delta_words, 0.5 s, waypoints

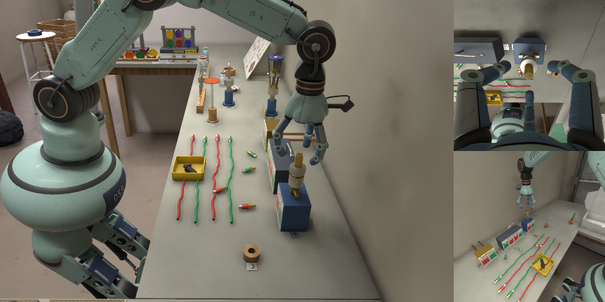R 177 399 662, 0 100 0, -49 0 -87, 69, tips 0 -43 147, 37 21 147, -37 22 146. Camera 618, 0 52 86, 100 0 0

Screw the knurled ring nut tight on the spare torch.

R left 70 up 59 away 17 tipaway 0 open 1t500500500i500500500m500500500
